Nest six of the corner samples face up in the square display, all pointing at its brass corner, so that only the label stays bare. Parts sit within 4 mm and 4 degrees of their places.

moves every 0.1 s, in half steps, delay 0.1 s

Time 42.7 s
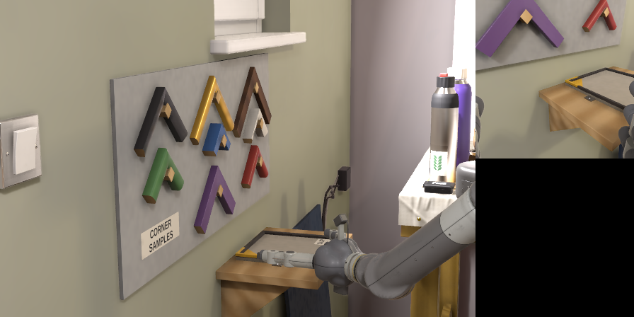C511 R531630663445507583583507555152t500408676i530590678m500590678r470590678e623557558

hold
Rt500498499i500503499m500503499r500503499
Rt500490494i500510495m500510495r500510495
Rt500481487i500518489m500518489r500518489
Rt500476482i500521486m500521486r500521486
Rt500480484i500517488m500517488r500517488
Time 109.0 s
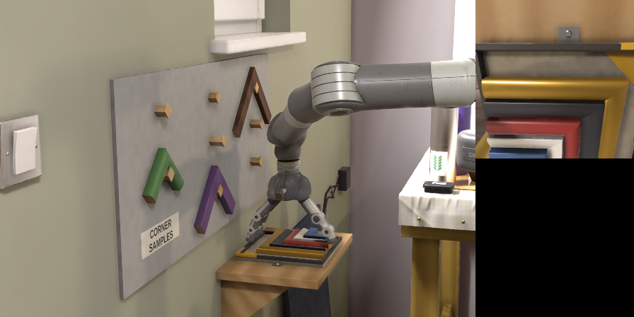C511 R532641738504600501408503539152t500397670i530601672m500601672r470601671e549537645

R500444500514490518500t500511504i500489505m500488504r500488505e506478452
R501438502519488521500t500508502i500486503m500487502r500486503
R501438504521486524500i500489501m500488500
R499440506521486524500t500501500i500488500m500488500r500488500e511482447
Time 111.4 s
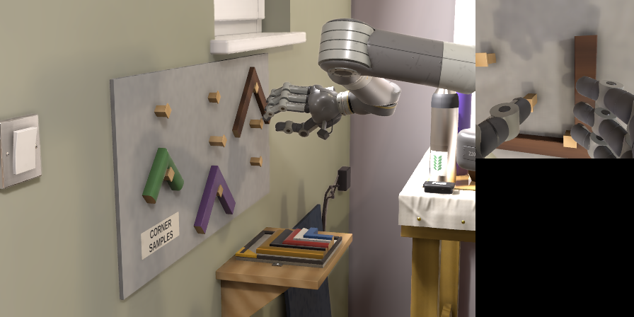C511 R524564752410518540461425446047t500461676i530531678m500531678r470531678e552517639

R481452518517488521500t500505500r500501500
R480464516513492514500t500505499i500498500m500498500r500498500
R481476512506496508500t500502500i500501500m500501500r500500501
R488488505i500501500m500501500r500501500
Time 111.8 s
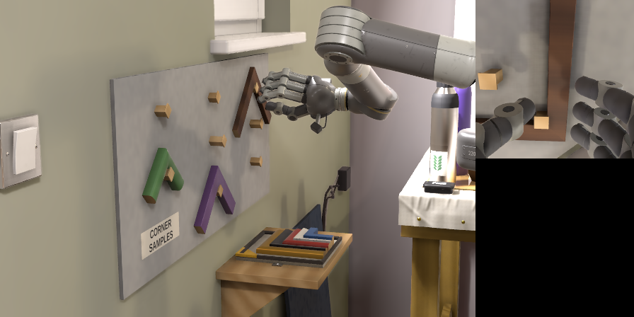C511 R519553756406499533478429433040t500467675i530530678m500530678r470530678e552511651

Rr500501500
hold
hold
R484502504500498500500
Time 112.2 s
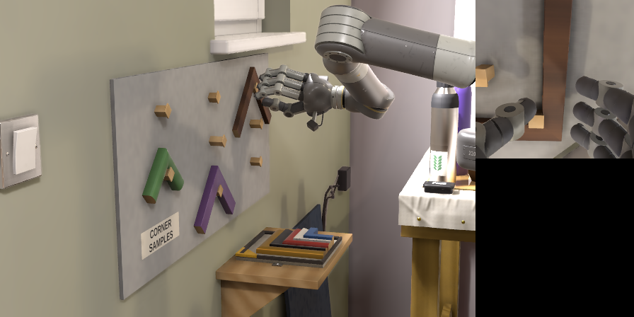C511 R518552757405498533479429433041t500467676i530531678m500531678r470531678e552511651

R471502509
R461502515e494526492
R457500514
R467498508
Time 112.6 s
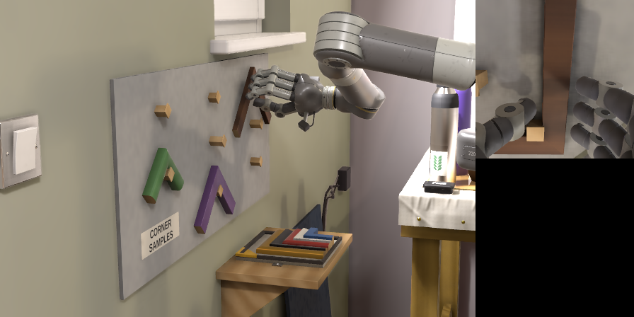C511 R510553760405498531480429432041t500467676i530531678m500531678r470531678e551516650

R482500506
R489498503
Rt500499501
R491498502502498500500t500498501
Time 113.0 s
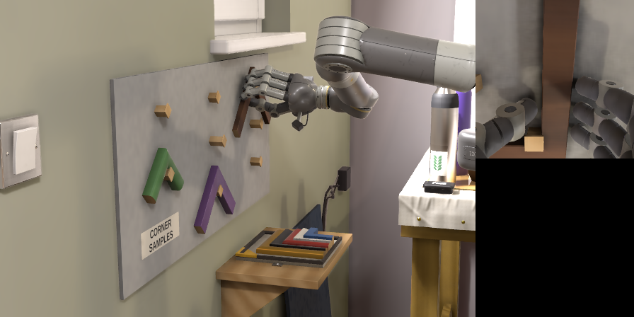C511 R509553760405498532478429433039t500468675i530531678m500531678r470531678e551517649

R491498502502498500500
Rt500502501i500496500m500496500r500496500
R494498500t500509501i500489500m500489500r500489500
R496498501502500500500t500504500i500498500m500498500r500498500
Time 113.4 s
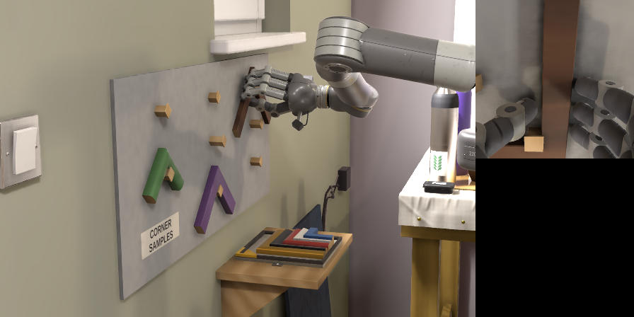C511 R509553760405499532478429433038t500469676i530529678m500529678r470529678e551517649

Rt500512496i500495498m500496498r500495498
Rt500517493i500494497m500494497r500492496
Rt500517493i500492497m500492497r500491497
R498498500t500517495i500491498m500491498r500490498
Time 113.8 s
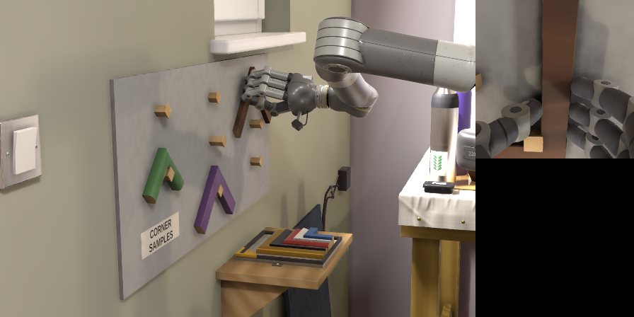C511 R509553760405499533478430433027t500475674i530525677m500525677r470525677e551517649

R499490498t500516495
R500484498
R505486497
R512494495
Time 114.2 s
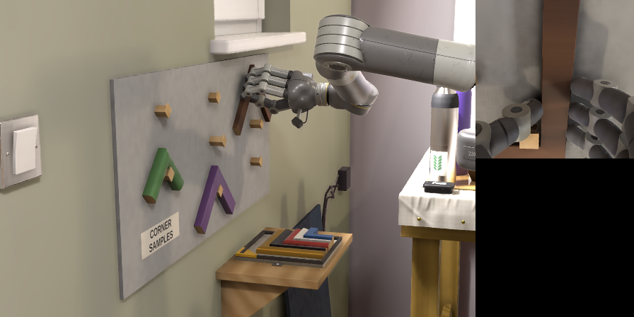C511 R509551760405499532478430432027t500475675i530525677m500525677r470525678e551516649

R525498492
R534500488e502488500
R525500492
hold
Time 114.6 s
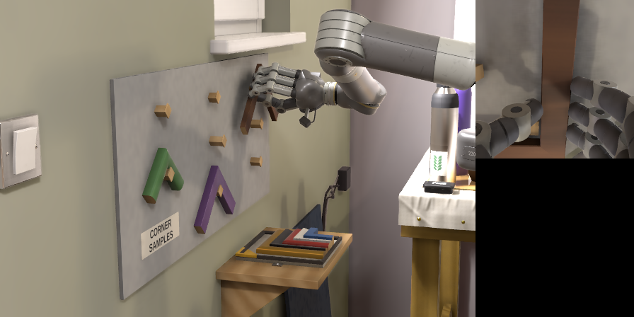C511 R515550758405499533478430432027t500475675i530525677m500525677r470525678e552513649

hold
hold
R512500495500500498500
R521504489499498496500
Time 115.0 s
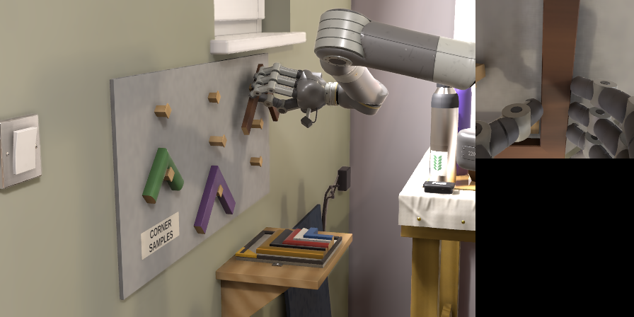C511 R515550758405499532478430432027t500475675i530525677m500525677r470525678e552513649

R529516483500496490500
R534530478500492482500
R532540473502488474500e495514497
R528548472502488467500
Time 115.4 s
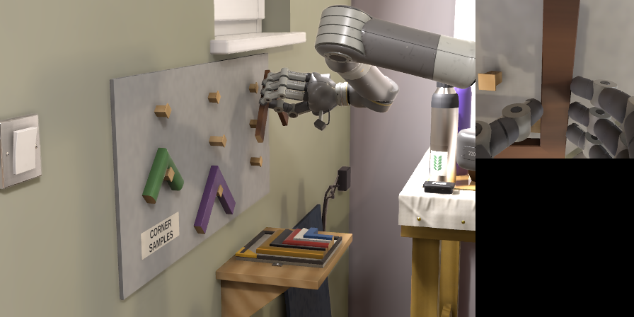C511 R522557753404511527472433431027t500475675i530525677m500525677r470525678e552512649

R522554470502488466500
R518554469502486467500
R515556473502486467500e492544484
R511558474502488466500e493554478
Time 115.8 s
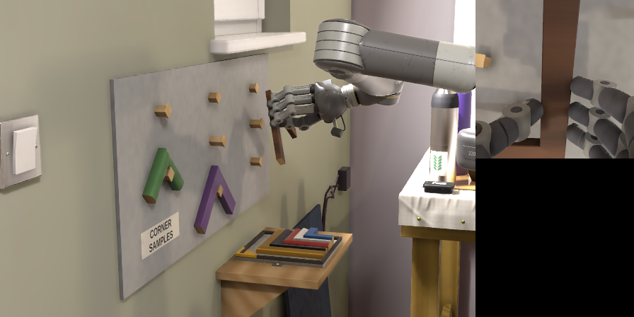C511 R526568747407532519464441427027t500475675i530525677m500525677r470525678e551517647

R505560472502488466500e496558476
R502560474502488467500e498556477
R502560476500486467500e498560477
R500560475500486465500
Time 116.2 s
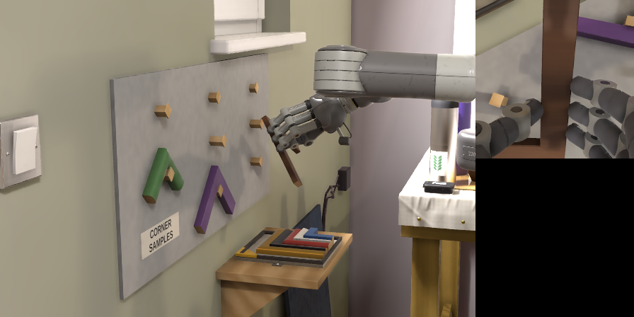C511 R528583740419558510457454422027t500475675i530525677m500525677r470525678e550533641

R496562476502488466500
R493562478502488467500
R491562477502488467500e509564480
R491562479502488467500e512570478
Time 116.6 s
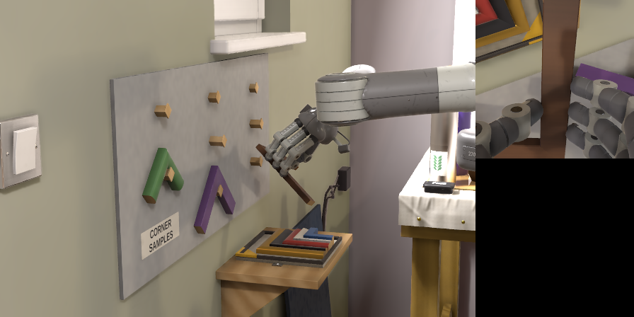C511 R527598735436576504455466418027t500475675i530525677m500525677r470525678e551547636

R489562479502488466500
R486562480502486466500
R484562482504486468500
R483562484504488468500e516556492
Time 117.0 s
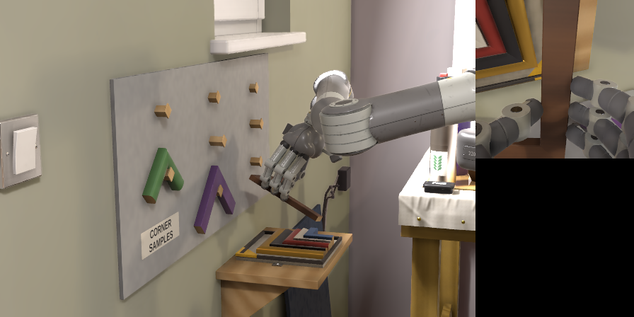C511 R524613731457590500457479412027t500475675i530525677m500525677r470525678e554559632

R482564483502488467500e515552498
R480564483502488467500e514546503
R479562484502488467500e513542507
R479562486502488467500e511538513
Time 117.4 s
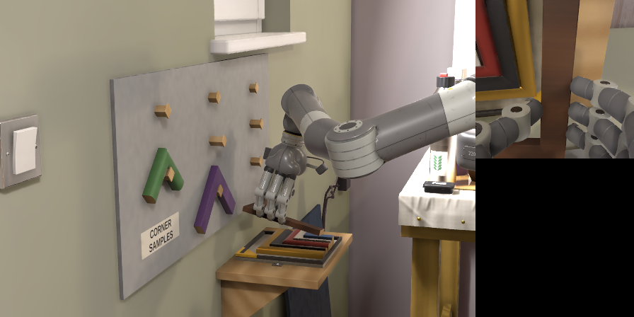C511 R521625727479598498460489409027t500475675i530525677m500525677r470525678e556568633

R482560489502490474500e507526512
R485556492502492482500e502508509
R491542494500496490500e499498504
R495530497501498496500
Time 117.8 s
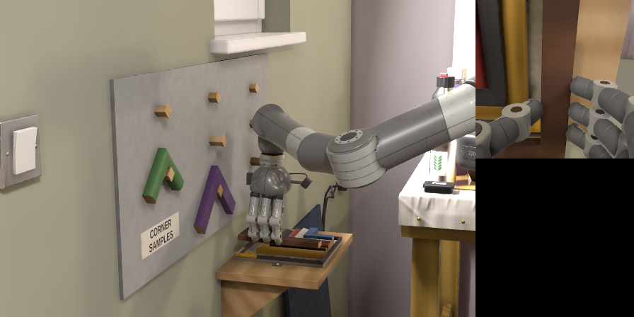C511 R518639725498600498466497406027t500475675i530525677m500525677r470525678e557573636

R498514500
hold
R500498498
hold
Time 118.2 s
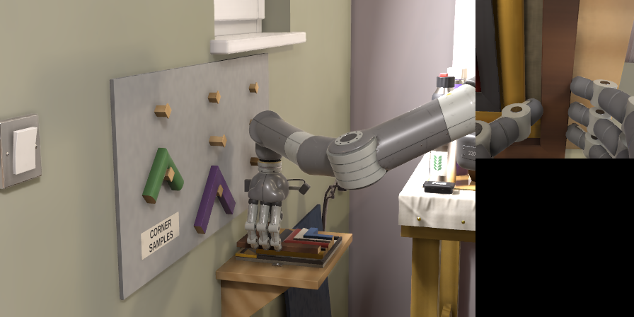C511 R517641725498600498466498406027t500475675i530525677m500525677r470525678e558574636

R500500500
R500506502
R501512502498502500500
R501514502498502501500e494492507
